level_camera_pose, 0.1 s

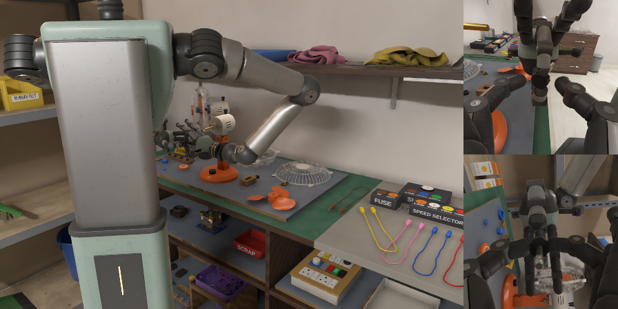R -195 397 1350, -81 0 59, 0 -100 0, 15, tips 0 -19 128, 23 79 145, 0 14 130, -23 85 142. L -198 398 1356, 77 -3 -64, -64 0 -77, 33, tips 0 26 144, 23 -103 129, 0 -25 146, -23 -103 129. Base. Camera 1369, -1 31 95, 100 2 0
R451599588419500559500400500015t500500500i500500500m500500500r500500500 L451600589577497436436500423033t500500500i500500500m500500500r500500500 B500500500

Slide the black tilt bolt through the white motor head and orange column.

R452599588415500553500400500000t500512494m500478486r500503498 L451600589572497431431501428033
